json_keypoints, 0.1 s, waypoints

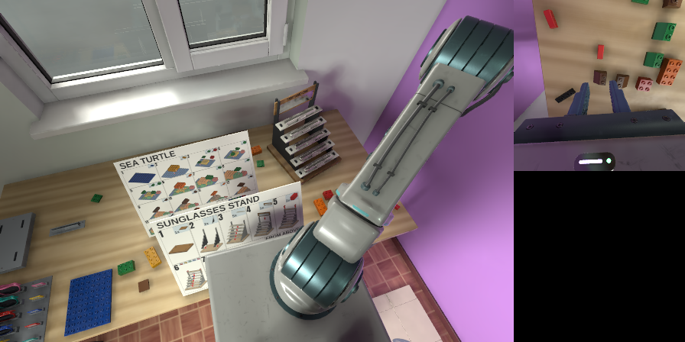R 329 -369 113, 0 0 -100, -25 97 0, 31. Base. Head -14 57. Camera -9 132 871, 52 -13 -84, -25 -97 0
{"arm": {"points": [329.7, -369.5, 233.0, 335.9, -393.9, 113.0, 323.1, -344.6, 113.1]}, "base": [0.0, 0.0, 0.000], "head": [-0.250, 0.999]}

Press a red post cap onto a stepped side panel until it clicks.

{"arm": {"points": [302.3, -371.8, 197.9, 304.5, -396.9, 77.9, 299.7, -346.3, 78.0]}, "base": [0.3, 0.0, 0.000], "head": [-0.243, 0.999]}
